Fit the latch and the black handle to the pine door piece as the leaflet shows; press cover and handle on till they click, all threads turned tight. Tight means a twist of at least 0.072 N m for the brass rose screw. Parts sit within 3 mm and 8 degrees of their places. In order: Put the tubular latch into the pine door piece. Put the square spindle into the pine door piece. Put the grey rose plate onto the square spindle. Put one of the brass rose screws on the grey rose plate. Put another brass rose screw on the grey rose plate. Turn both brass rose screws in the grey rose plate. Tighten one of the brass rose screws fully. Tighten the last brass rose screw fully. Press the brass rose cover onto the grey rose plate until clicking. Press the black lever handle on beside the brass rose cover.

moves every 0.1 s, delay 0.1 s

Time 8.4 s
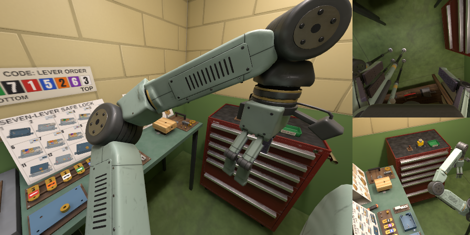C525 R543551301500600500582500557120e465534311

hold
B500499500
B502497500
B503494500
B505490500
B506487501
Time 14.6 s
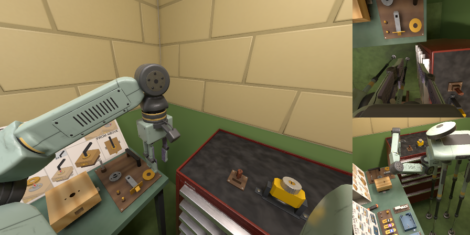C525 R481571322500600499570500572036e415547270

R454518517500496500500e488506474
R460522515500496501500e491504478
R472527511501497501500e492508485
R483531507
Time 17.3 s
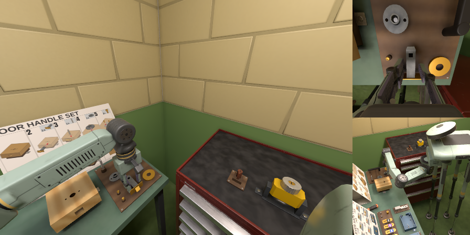C525 R456609331500600500565500576035e405565259

hold
hold
hold
hold
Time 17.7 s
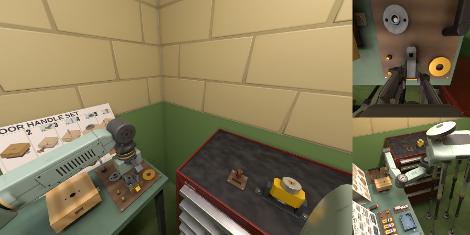C525 R456610331500600500565500576020e405565259

hold
hold
hold
R500492499
R499485495
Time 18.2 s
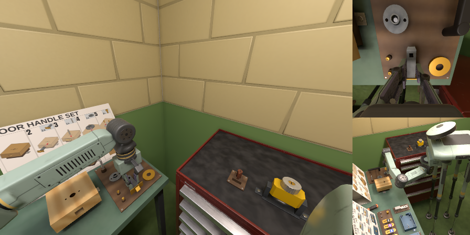C525 R456609331500600500565500576019e405565259

R498485487e502482484
R496490477e502478471
R492493465e499489460
R488494456
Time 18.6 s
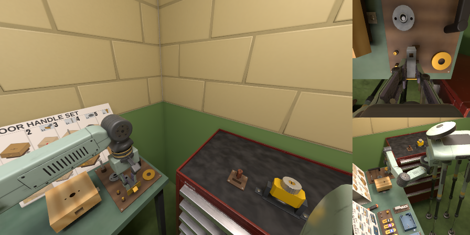C525 R455603324500600500565500576019e405558247

R482496455e498507448
R475498456499499500500e505499440
R471500459e509499441
R471500463e512500446
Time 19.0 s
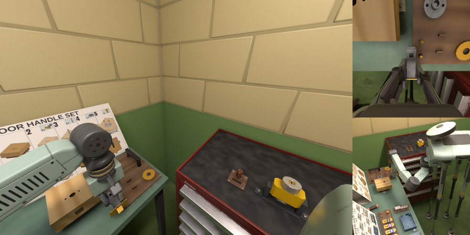C525 R446602305500600501564500577019e407559222

R476500472e514495457
R482500481e511496471
R487500491
R490500498
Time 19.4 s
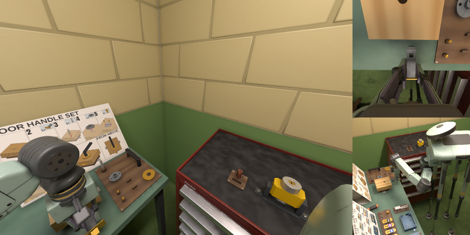C525 R438602294500600500564500577019e411559209

R494500501
hold
hold
hold
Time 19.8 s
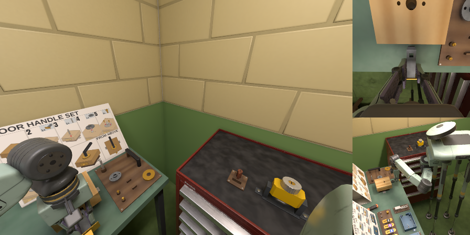C525 R435602294500600500564500577019e411560208

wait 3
R496500503
R492499506
R490499508
R490500509
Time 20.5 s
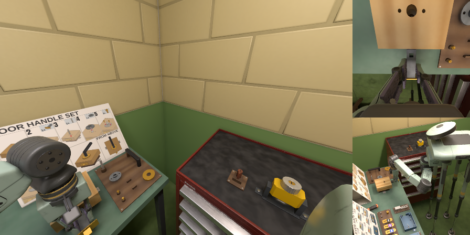C525 R432602296500600500564500577019e410560210

R490500509
R491500508
R494500505
hold
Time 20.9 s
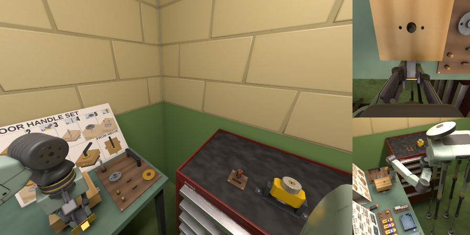C525 R429602299500600500564500577019e409560212

hold
hold
R500500500500500500510
R500500500500500500508
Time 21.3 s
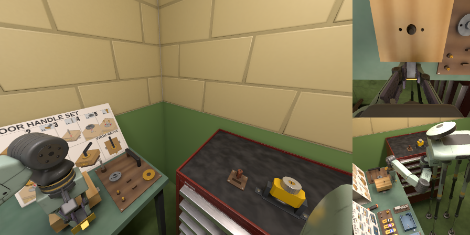C525 R428602299500600500564500577019e409560213

hold
hold
hold
hold
R501491500
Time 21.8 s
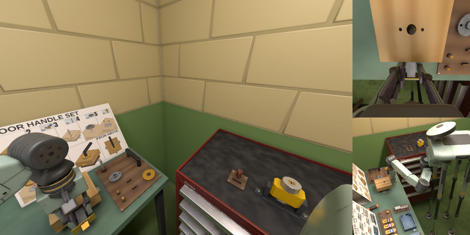C525 R428602299500600500564500577027e409560213

R502483499
R508483496
R516489492
R526496488e505492493
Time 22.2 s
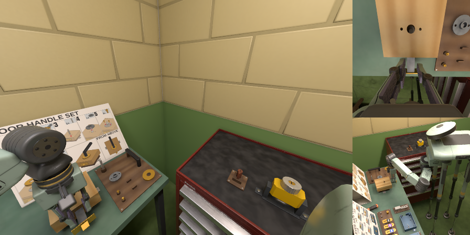C525 R430597298500600500564500577027e410558213

R533500486e505493492
R529505487e504496494
R519509492
R510516496
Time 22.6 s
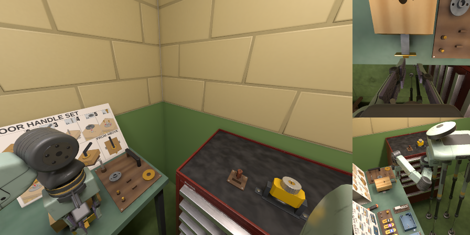C525 R442597293499600500564500577027e412555210

R502520500
R494515505
R489508509
R486503512
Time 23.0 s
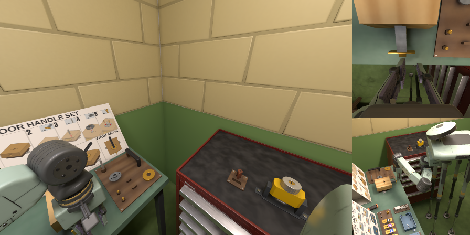C525 R443604293500600500564500577027e411558210

R480502518
R482502516
R487499511
R490499508
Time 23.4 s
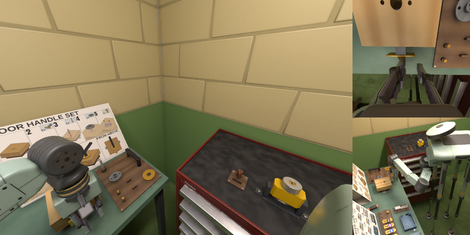C525 R436604299500600500564500577027e409559215

R492500506
R496501503
hold
hold
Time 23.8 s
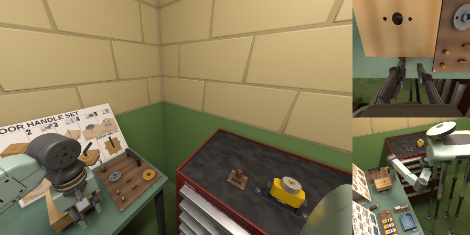C525 R434604301500600500564500577027e408559216

R504495499
R508489498500501500495
R509479500500501500500e504486502
R505473505e504483507
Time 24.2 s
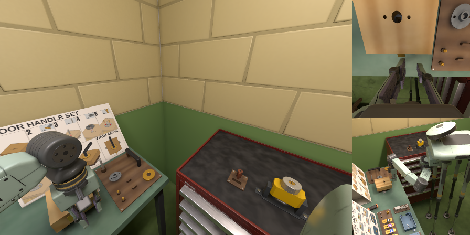C525 R436601301500600500564500576025e410556216

R499472513e502483514
R494476521
R489486529
R484494536
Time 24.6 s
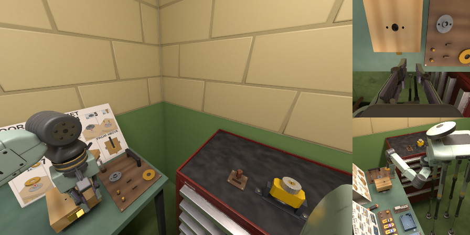C525 R435590307500600500564500576022e410550225

R479498542
R477499545
R476499548
R476500548
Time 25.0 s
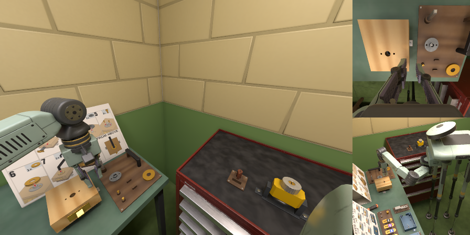C525 R427589323501600499564500576022e408549238

R477500546e504499540
R478500543e506499538
R481502536
R485506528
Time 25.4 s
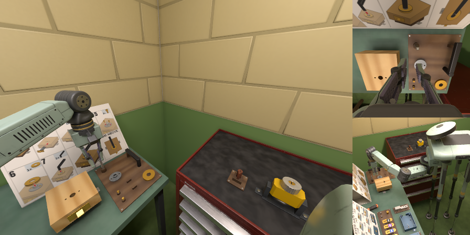C525 R417588343501600499564500576022e410549256

R490511518
R494513509
R497509503
hold
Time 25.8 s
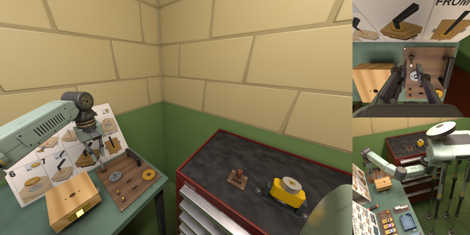C525 R412592352501600499564500577022e410552264

hold
hold
hold
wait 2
R501508500
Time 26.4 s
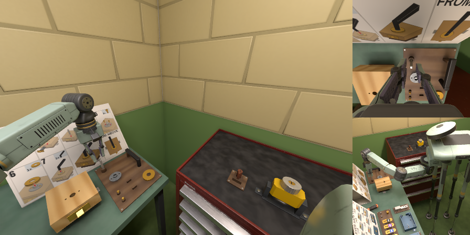C525 R412593352500600500564500576022e410552264

R501516500
R500518500
R500515500
R500508500
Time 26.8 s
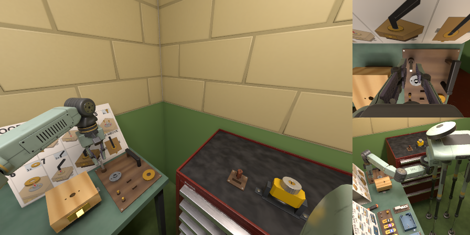C525 R412598352500600500564500576022e409555263

R500503500
hold
R500500500500500500478
hold
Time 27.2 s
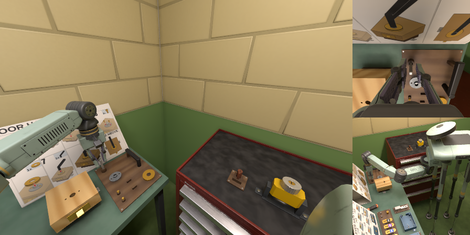C525 R412600352500600500564500576022e409556263

hold
hold
hold
hold
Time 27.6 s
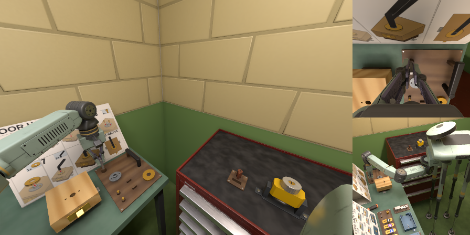C525 R412600352500600500564500576007e409556263

hold
hold
hold
hold
R500491500
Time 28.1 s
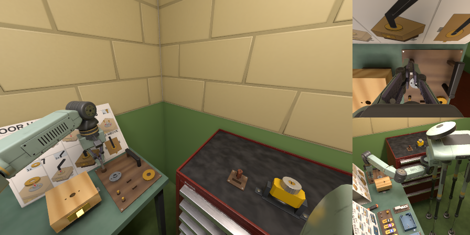C525 R412600352500600500564500576007e409556263

R500482500
R501475499
R501471497
R501468495
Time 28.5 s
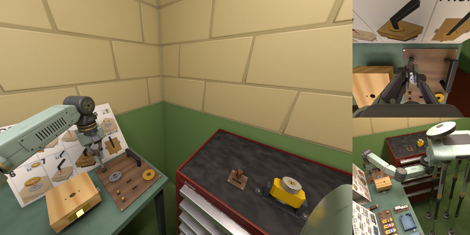C525 R412594352500600500564500576007e410553264

R500469490
R500475481
R499485471
R498493461
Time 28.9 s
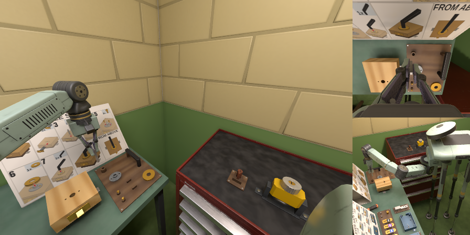C525 R413581347500600500565500576007e412547260

R498498453
R498500449
R499500451e499501453
R499501459e501502461
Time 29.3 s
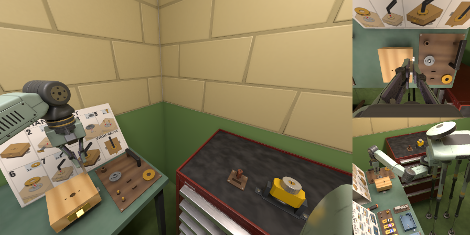C525 R412579328499600501565500576007e409547242

R499502468e502503470
R499506481
R500510491
R500507497
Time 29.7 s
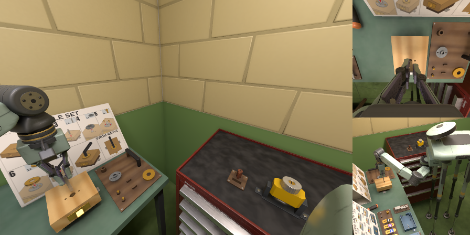C525 R412581313500600500564500576007e410548227

hold
hold
hold
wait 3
R500506501
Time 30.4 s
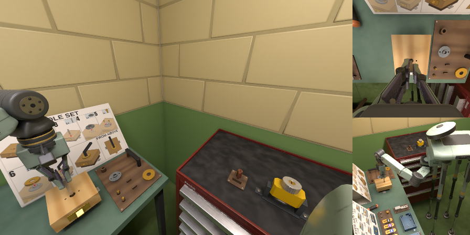C525 R412582313500600500564500576007e410549227

R500512501
R499513501
R500512500
R500512500
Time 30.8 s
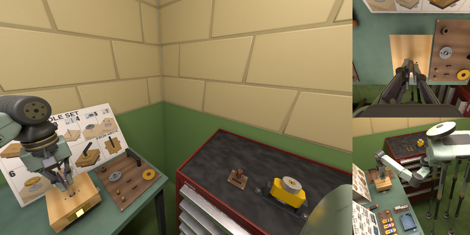C525 R412586313500600500564500576007e409551227

R500512500
R500513500
R500512500
R500507500
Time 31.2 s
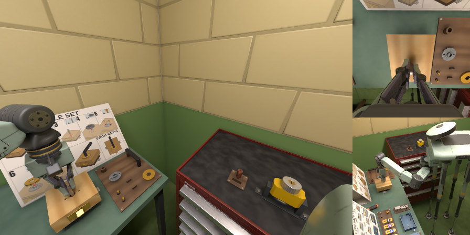C525 R412592313500600500564500576007e408554226

R500503500501499500500
R500500500
hold
R500500501500501500513
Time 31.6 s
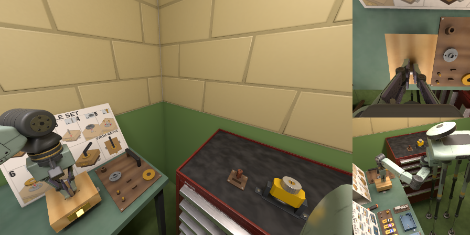C525 R412593313500600500564500577007e408554226

hold
R500500500500500500500
hold
hold
